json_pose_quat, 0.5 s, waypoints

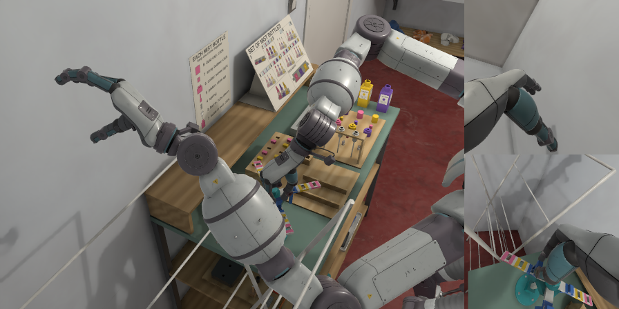R 587 310 254, -2 -1 -100, 70 71 -2, 7, tips 22 38 153, 24 74 156, 9 56 78. L 866 667 701, 91 37 -18, -20 0 -98, 119, tips 21 14 152, 30 -130 154, 6 -130 154. Camera 232 1080 1158, 42 -63 -65, -85 -53 -4
{"right": {"position": [0.587, 0.310, 0.254], "rotation": [0.008, -0.380, -0.925, 0.007], "gripper": 0.007, "thumb": [0.022, 0.038, 0.153], "index": [0.024, 0.074, 0.156], "middle": [0.009, 0.056, 0.078]}, "left": {"position": [0.866, 0.667, 0.701], "rotation": [0.543, -0.623, 0.451, -0.336], "gripper": 0.119, "thumb": [0.021, 0.014, 0.152], "index": [0.030, -0.130, 0.154], "middle": [0.006, -0.130, 0.154]}}

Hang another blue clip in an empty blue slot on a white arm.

{"right": {"position": [0.587, 0.309, 0.222], "rotation": [0.008, -0.379, -0.925, 0.006], "gripper": 0.000, "thumb": [0.023, 0.049, 0.150], "index": [0.025, 0.064, 0.152]}, "left": {"position": [0.866, 0.667, 0.702]}}
